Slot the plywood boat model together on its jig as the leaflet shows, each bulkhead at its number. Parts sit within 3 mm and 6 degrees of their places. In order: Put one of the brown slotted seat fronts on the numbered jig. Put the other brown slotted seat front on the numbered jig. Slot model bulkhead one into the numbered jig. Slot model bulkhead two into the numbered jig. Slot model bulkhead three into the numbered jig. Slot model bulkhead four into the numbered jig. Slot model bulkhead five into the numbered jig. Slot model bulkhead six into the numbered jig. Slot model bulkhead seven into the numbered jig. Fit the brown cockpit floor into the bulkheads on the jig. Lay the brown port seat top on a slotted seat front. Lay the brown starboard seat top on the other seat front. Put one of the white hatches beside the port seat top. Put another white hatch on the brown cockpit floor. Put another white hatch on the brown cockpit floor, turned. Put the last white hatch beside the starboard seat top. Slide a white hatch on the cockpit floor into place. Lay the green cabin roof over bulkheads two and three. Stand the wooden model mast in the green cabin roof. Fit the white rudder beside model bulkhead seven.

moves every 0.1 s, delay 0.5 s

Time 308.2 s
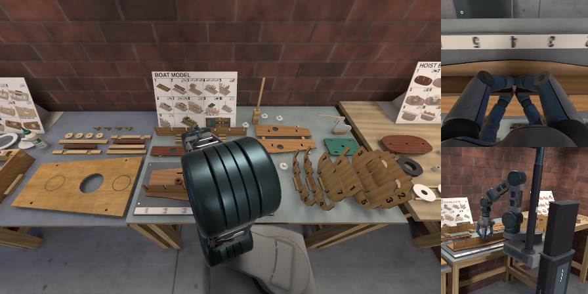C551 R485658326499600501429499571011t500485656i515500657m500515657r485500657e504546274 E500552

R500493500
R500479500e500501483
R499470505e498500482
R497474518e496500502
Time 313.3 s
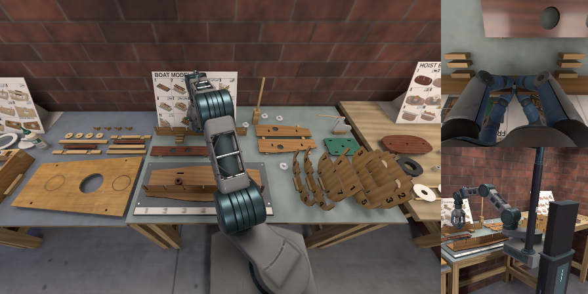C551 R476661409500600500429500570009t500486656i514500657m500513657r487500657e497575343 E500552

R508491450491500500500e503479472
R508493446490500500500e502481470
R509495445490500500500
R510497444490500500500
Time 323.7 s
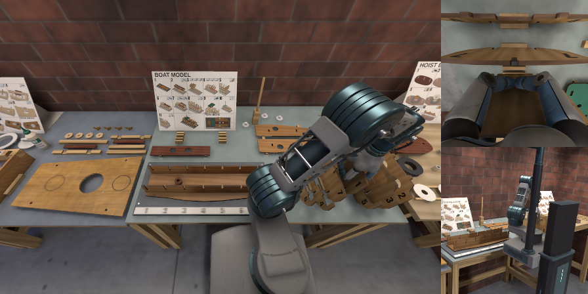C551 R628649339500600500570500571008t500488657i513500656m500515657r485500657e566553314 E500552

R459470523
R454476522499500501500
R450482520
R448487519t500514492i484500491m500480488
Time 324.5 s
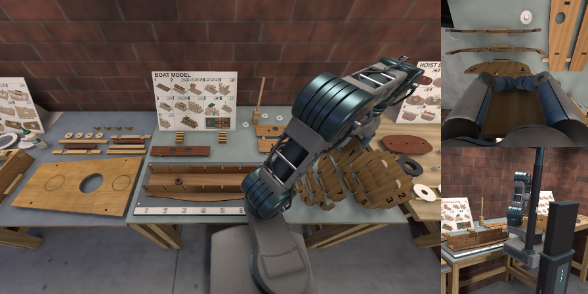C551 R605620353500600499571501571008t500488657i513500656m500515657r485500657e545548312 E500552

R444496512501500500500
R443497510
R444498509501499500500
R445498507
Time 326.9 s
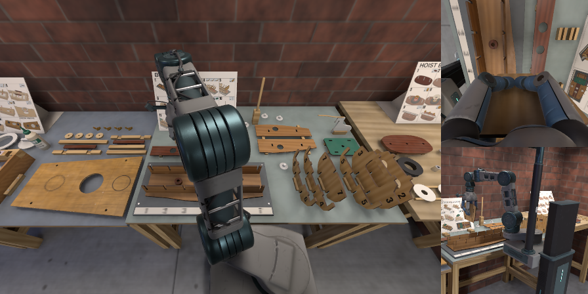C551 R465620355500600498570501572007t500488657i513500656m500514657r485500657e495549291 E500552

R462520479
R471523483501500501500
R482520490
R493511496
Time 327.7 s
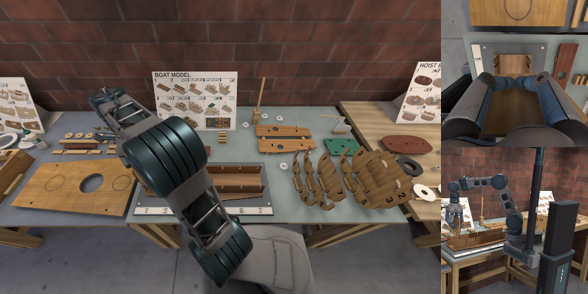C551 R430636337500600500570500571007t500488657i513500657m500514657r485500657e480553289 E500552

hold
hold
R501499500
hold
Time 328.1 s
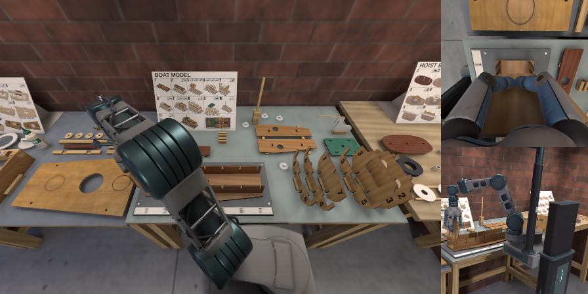C551 R429638337499600500570500572007t500488657i513500657m500514657r485500657e480554289 E500552

Rt500515491m501479487
Ri487500493m501479488
Rm501479488
Rm501479487
R500501500501501499500m501479487
R500505499501501498500m501479487
R499508498501501498500m501479487
R499509499501501499500m501479487
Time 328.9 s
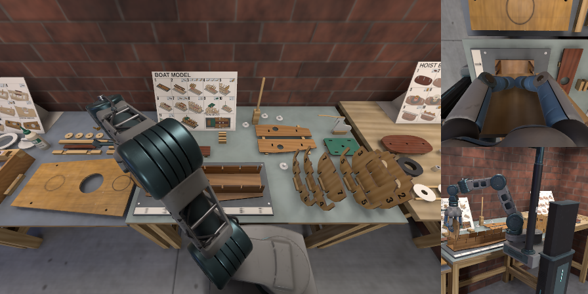C551 R429638337499600500570500572007t500488656i513500657m500514657r485500657e480553288 E500552

R500511500m501479487
R501514500m501479487
R501517500m502479487
R500518499m502479487
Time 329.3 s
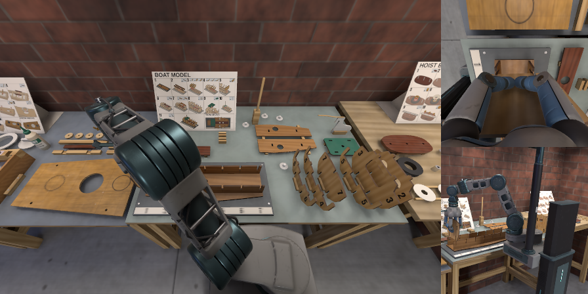C551 R429639337501600501571498571007t500488656i513500657m500514657r485500657e478554288 E500552

R500518499m502479487
R500518500m502479487
R500517500m502479487r518500490
R501513500m502479487
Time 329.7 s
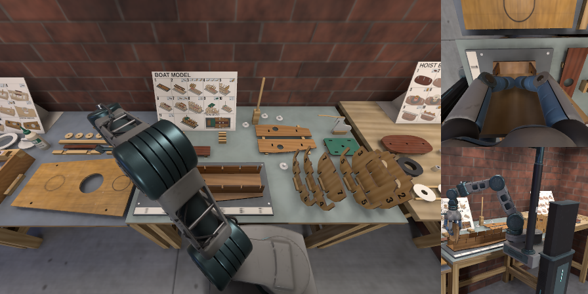C551 R429645337502600502571498570007t500488656i513500657m500514657r485500657e477555289 E500552

R501508500m502479487
Rm502479487
Rm502479487
Rm502479487
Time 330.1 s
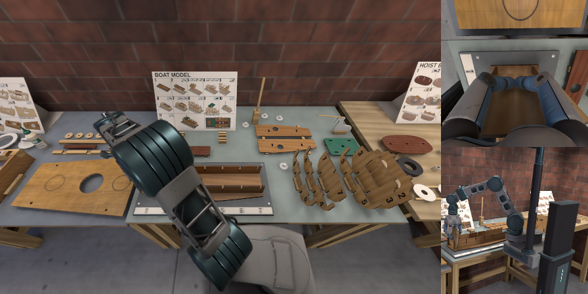C551 R429653337502600502571498570007t500488656i513500657m500514657r485500657e475557291 E500552

Rt501516491m502479487
Rm502479487
Rm502479487
R500501500501500499500m502479487
Rm502479487
R499502500m502479487
R500503500m502479487
Rm502479487
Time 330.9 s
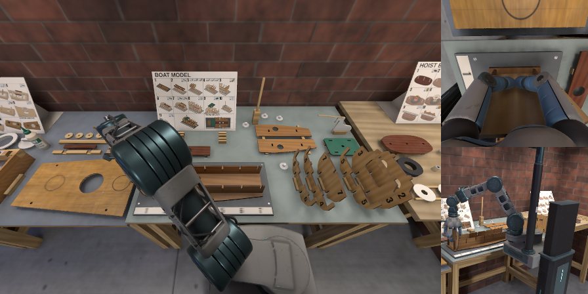C551 R429655337501600502571498570007t500488656i513500657m500514657r485500657e475557291 E500552

Rm502479487
R500504500m502479487
Rm502479487
Rm502479487
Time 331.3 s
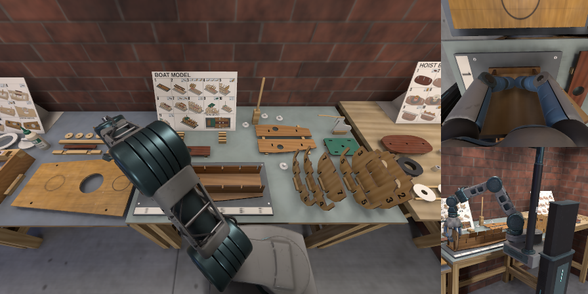C551 R428655337502600503571497570007t500488656i513500657m500514657r485500657e474557291 E500552

Rm502479487
Rm502479487
Rm502479487
R500500500m502478487
Rm502478487
Rt501516490m502478486
Rt501516490m502478486
R500500500t501516490m502478486
Rm502478487
Rm503478487
Rm503478487
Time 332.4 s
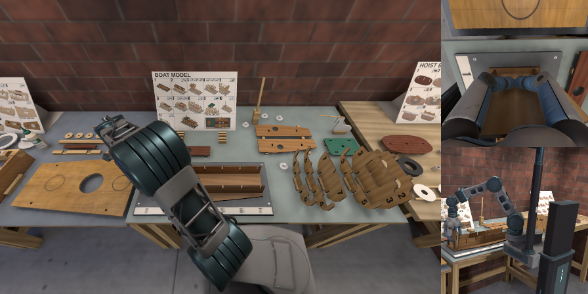C551 R428655337502600503571497570008t500488657i514500657m500515657r485500657e474557291 E500552

Rt500511494i491500496m502484492r512500494
Rt500503499i497500499m501495498r504500499
Rt500499500i501500500m500501500r499500500
Rt500497500i503500500m500503500r497500500
Rt500494499i506500499m500505499r495500499
Rt500491500i508500500m500507500r493500500
Rt500491500i508500500m500508500r492500500
Rt500496501i504500501m500503501r497500501
R501495500
R501477500r502500500
R500458501
R500447500r501500500
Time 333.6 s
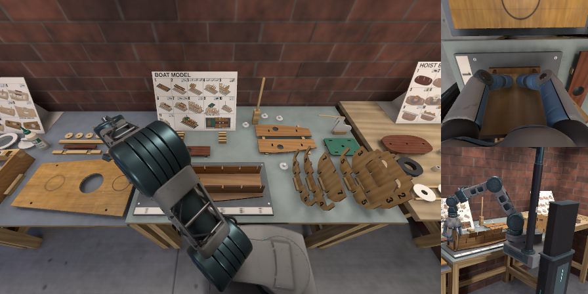C551 R428655336502600503571497570022t500480656i520500657m500521657r479500657e474557291 E500552

R503448501
R516460505499500499500
R531474511499499498500
R542483515498499498500
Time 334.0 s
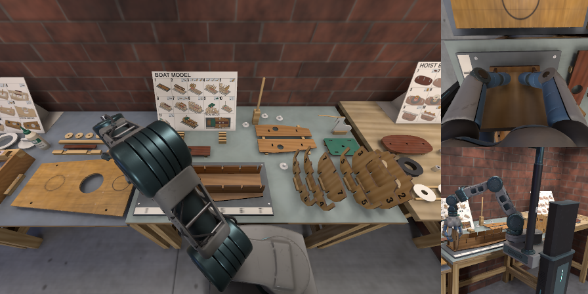C551 R429649336502600503571496570026t500477657i523500657m500523658r477500657e477555289 E500552

R548486517
R551487518498500498500
R551489517
R551490517498500499500
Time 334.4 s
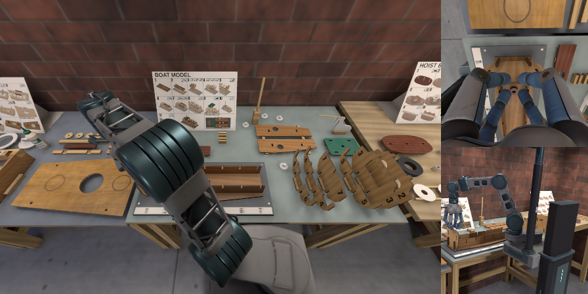C551 R433630338502600503571496570026t500478657i523500658m500523658r478500657e483551287 E500552

R551491516
R552492516499500499500e515498500
R552493514499500499500e513498500
R552494513
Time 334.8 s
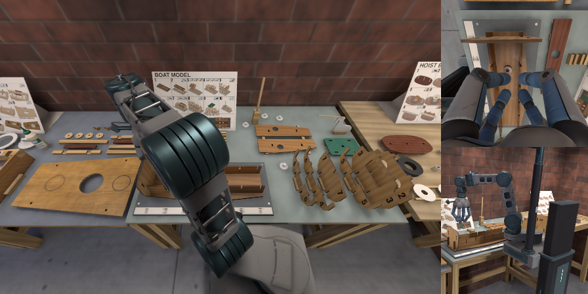C551 R453624345504600501570497571026t500478657i523500658m500523658r478500657e493548287 E500552

R554495514499500500500
R554496513
R553497511499501500500
R553498510
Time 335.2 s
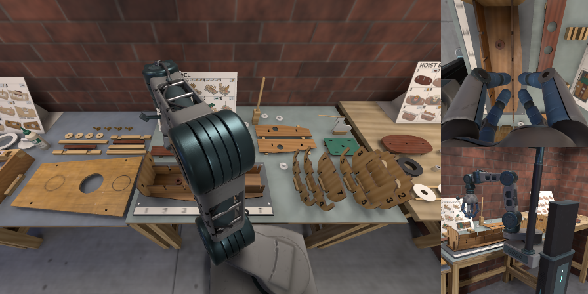C551 R474620352504600499570498571026t500478657i523500658m500523658r478500657e500547287 E500552

R554498509
R554499508500501500500
R554499507
R554500506500501500500
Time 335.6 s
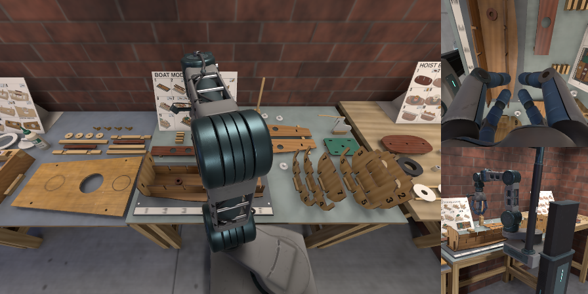C551 R497618357504600498570499571026t500478657i523500658m500523658r478500657e507546288 E500552

R555500505
R555501504500501500500
R555501503500501501500
R554501501
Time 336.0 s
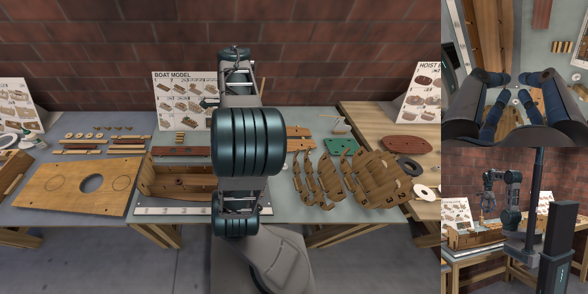C551 R519618361503600498571500570026t500478657i523500658m500523658r478500657e513546292 E500552

R554501500
R554502499500501500500
R555503498
R555503497e523502518
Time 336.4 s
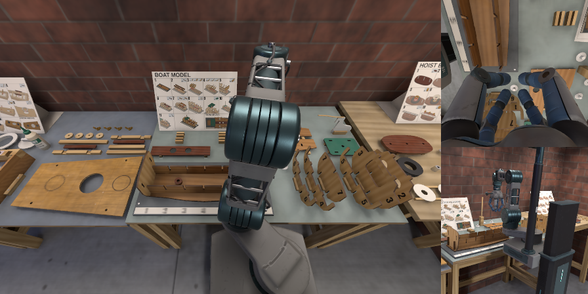C551 R542618363502600497572500570026t500478657i523500658m500523658r478500657e519546297 E500552

R555503495e524503518
R554503494500501500500
R554504493
R554504492
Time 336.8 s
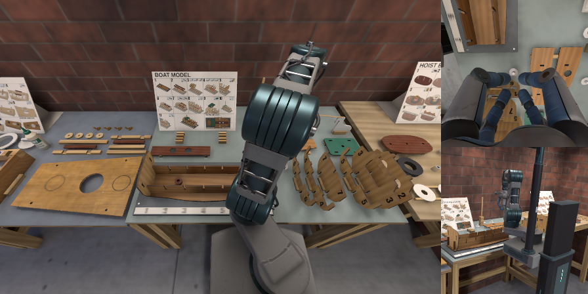C551 R565618363501600497572501569026t500478657i523500658m500523658r478500657e529546304 E500552

R553504491
R553504490501500500500
R554505490
R553504488
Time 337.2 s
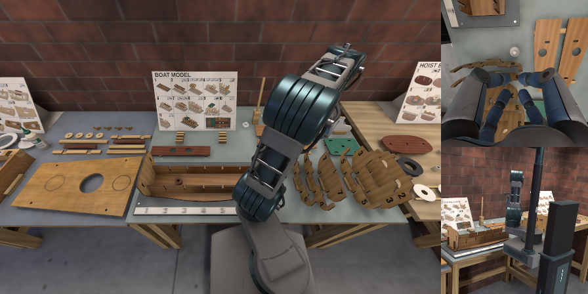C551 R588619361500600497573502568026t500478657i523500658m500523658r478500657e541547311 E500552

R552504487
R552505486501499499500
R553506485
R552506484501499499500
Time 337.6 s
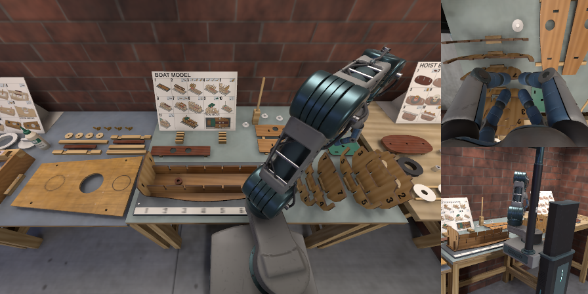C551 R610621357499600498573502568026t500478657i523500658m500523658r478500657e556550316 E500552

R551506483
R551506482501499499500
R551506481501499499500
R551506480501499499500
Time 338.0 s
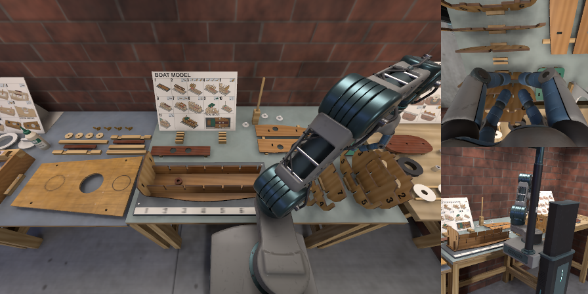C551 R633623352500600498572502569026t500478657i523500658m500523658r478500657e573553318 E500552

R546505482501499500500
R530503488501499500500
R512501495
R501500500
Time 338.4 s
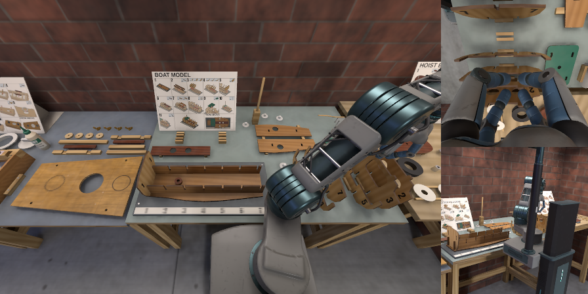C551 R654626345500600499571501570026t500478657i523500658m500523658r478500657e591558316 E500552

hold
hold
hold
hold
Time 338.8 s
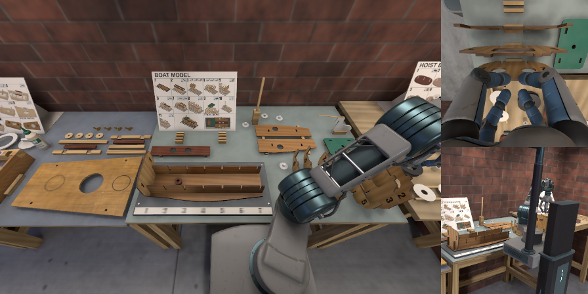C551 R670628339499600500570501571026t500478657i523500658m500523658r478500657e602563314 E500552

hold
R500515500
R500531499e499507504
R499539499
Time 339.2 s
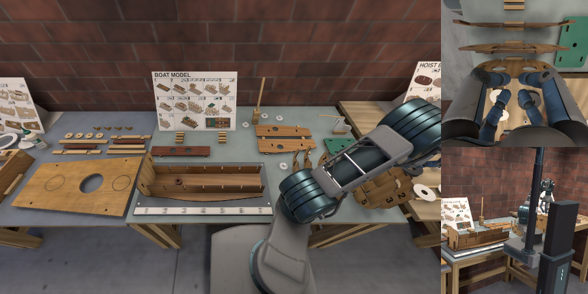C551 R670628339500600500570500571026t500478657i523500658m500523658r478500657e602563314 E500552

R500539500
R500539500
R500536500
R500523500
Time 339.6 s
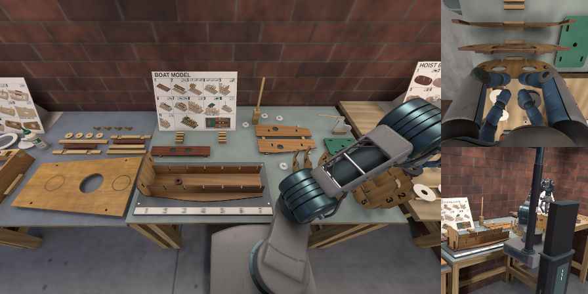C551 R670632339500600500570500571026t500478657i523500658m500523658r478500657e602564315 E500552

R499510500
hold
R500501500
hold
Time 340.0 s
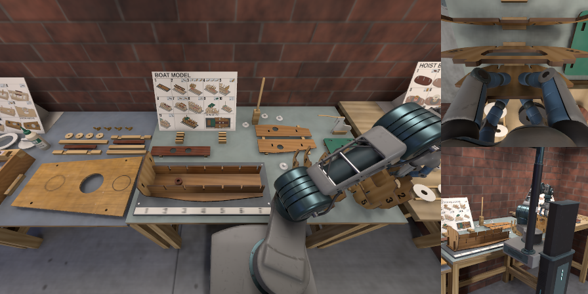C551 R670648338500600500570500571026t500478657i523500658m500523658r478500657e604568316 E500552

hold
hold
Rt500504500i495500500m500494500r505500500
hold
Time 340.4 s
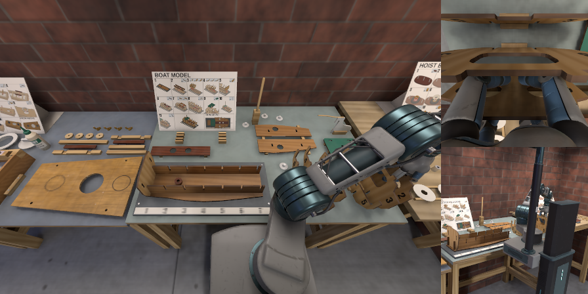C551 R670653339500600500570500571026t500478657i523500658m500523658r478500657e604569316 E500552

Rt500504500i495500500m500494500r505500500
Rt500504500i495500500m500494500r505500500
Rt500504500i495500500m500494500r505500500
Rt500505500i495500500m500494500r505500500
Rt500501500i498500499m500497499r502500499
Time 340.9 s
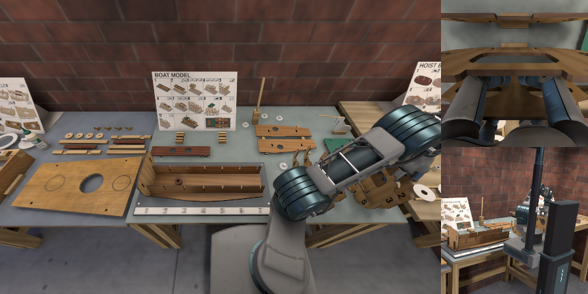C551 R670653338500600500570500571022t500479657i521500658m500520658r479500658e604569316 E500552

Rt500505497i490500495m500490494r509500495
Rt500510494i482500490m500482489r517500490
Rt500513492i478500487m500478486r521500488
R500493500r519500488
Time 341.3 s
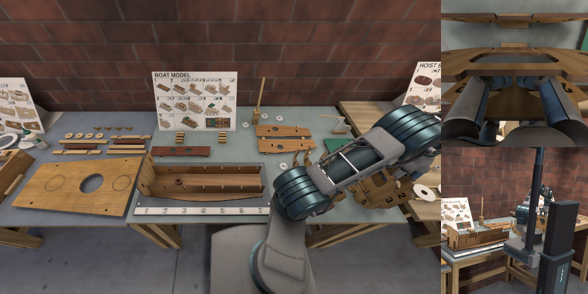C551 R670653339500600500570500571012t500484658i516500658m500515659r485500658e604569316 E500552

R500483500r518500489
R499475500t500511494i480500488
R497471501500500499500
R496470502
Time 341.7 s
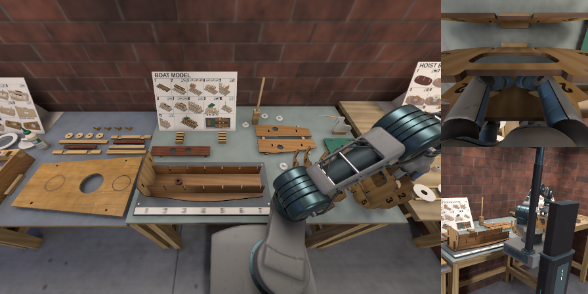C551 R670653338500600500570500571009t500485656i515500657m500513657r487500657e604569316 E500552

R495468502501500499500
R493464503501500498500
R489458505502500496500
R482453508502499495500
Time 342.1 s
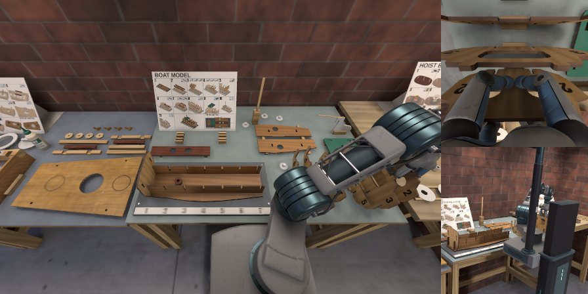C551 R670644339501600500570499571008t500486656i514500657m500513657r487500656e602566316 E500552

R477452509503500494500
R472455511503500494500
R467459513503500495500
R461467515502500497500
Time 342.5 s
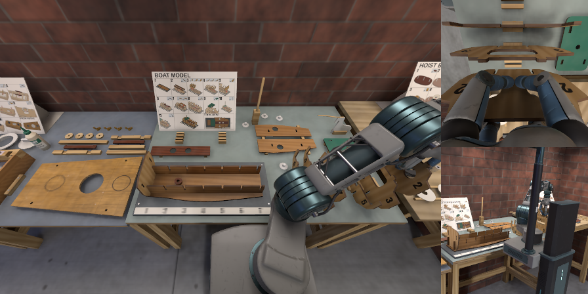C551 R667629340504600502570496571008t500486656i514500657m500513657r487500656e596561314 E500552

R455478515502501499500
R451491515501501502500
R450503515500501504500
R450511514499501505500
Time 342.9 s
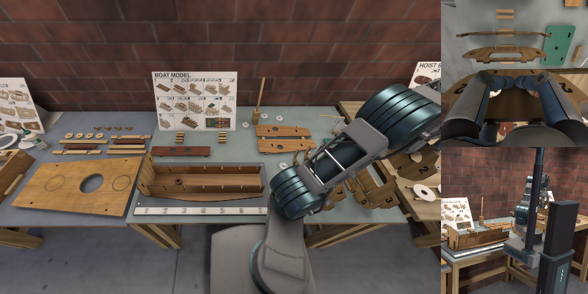C551 R656610345513599506569486571008t500486656i514500657m500513657r487500656e581553313 E500552

R449514513498501506500
R448513512498501506500
R449512511498501506500
R448509510498500505500
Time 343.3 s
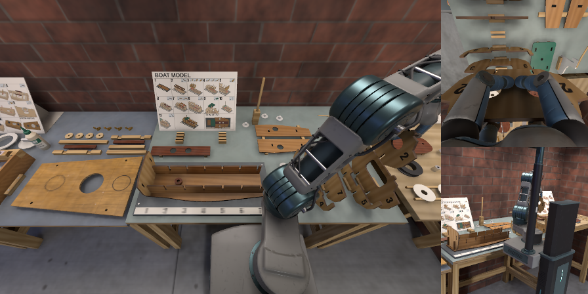C551 R636605351512599508570486570008t500486656i514500657m500513657r487500656e565549311 E500552

R447505510498500504500
R446502509e468499494
R446500508499501502500
R445500507499501502500
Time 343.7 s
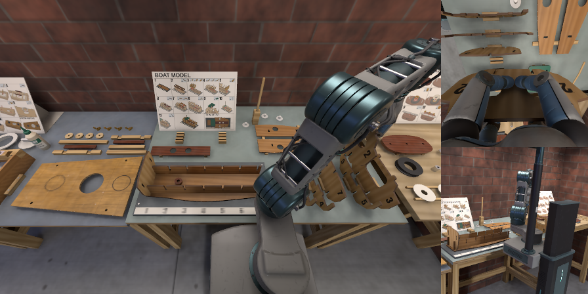C551 R614611356505600505572493569008t500486656i514500657m500513657r487500656e553547310 E500552

R446500506498500502500
R446500505
R445501504499500501500
R445502502
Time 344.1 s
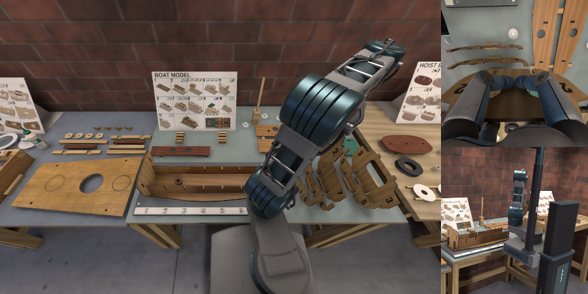C551 R592612360501600503573497568008t500486656i514500657m500513657r487500656e539546307 E500552

R446503501499500501500
R446504501
R446504500
R446504498
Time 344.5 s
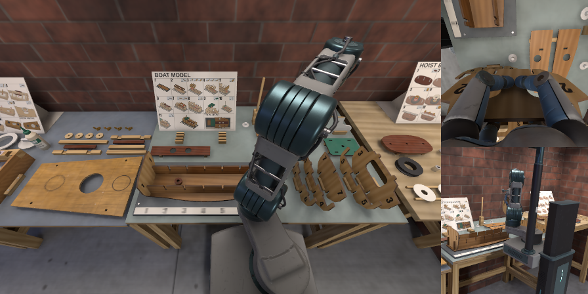C551 R568613362500600501573499568008t500486656i514500657m500513657r487500656e528546301 E500552

R446504496500499501500i479500487m501479487r517500490
R446505495
R446505494499499500500
R446505492
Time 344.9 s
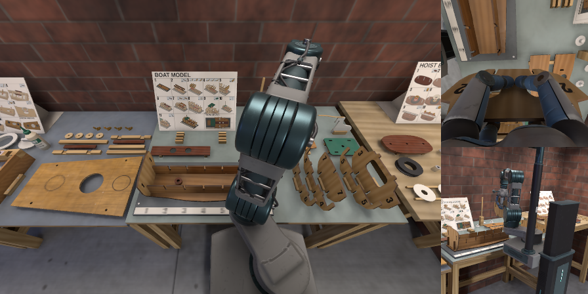C551 R546614362500600500573500568008t500486656i514500657m500513657r487500656e520546294 E500552

R446505491m501479487
R447505489500499500500m501479487
R447505488m501479487e486500492
R447506487500499501500t500510495m501479487
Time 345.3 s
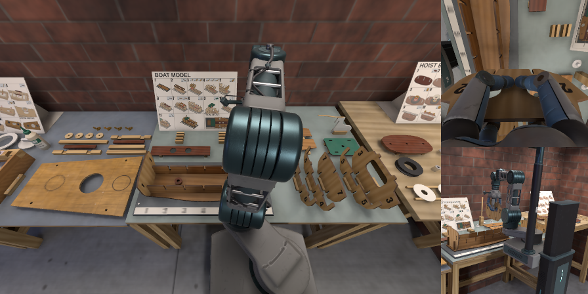C551 R523616360500600500573500569008t500486656i514500657m500513657r487500656e514546288 E500552

R448506486500499501500m501479487
R449506486m501479487
R449507485500499500500m501479487
R448508483m501479487
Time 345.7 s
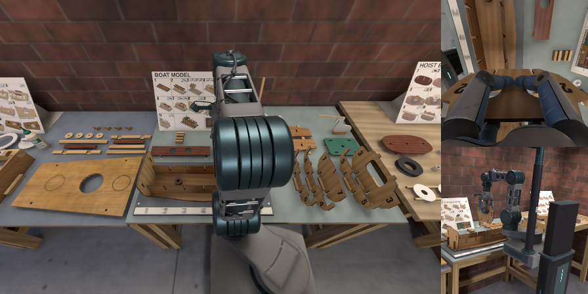C551 R500619355501600499572500569008t500486656i514500657m500513657r487500656e509546285 E500552

R449508481501499501500m501479487
R451507481m501479487
R452507481m501479487
R458510483m502479487
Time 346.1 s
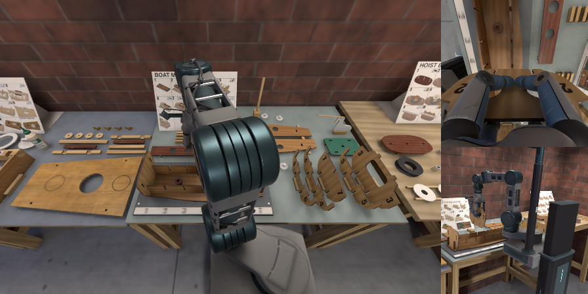C551 R478622349501600499571500570008t500486656i514500657m500513657r487500656e504546283 E500552

R467514487m502479487
R480513491m502479487
R491509496m502479487
R499504499m502479487
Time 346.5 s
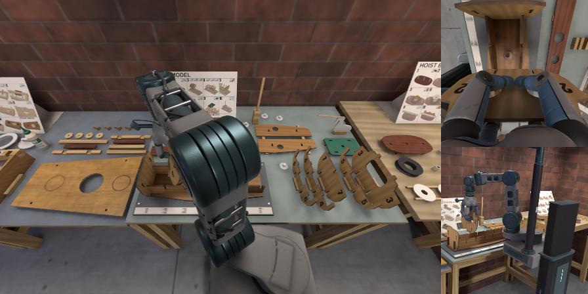C551 R457625341500600500571500571008t500486656i514500657m500513657r487500656e498547283 E500552

Rm502479487
Rm502479487
Rm502479487
Rm502479487
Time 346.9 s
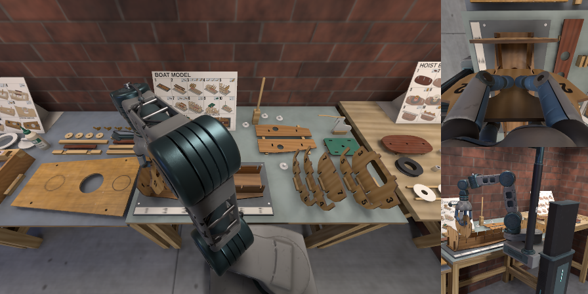C551 R447630337500600500571500571008t500486656i514500657m500513657r487500656e493548284 E500552

R500500500m502479487
R500503501501499500500m502479487
R501507501501499499500m502479487
R501509500501499499500m502479487
R500510500m502479487
R500512500m502479487
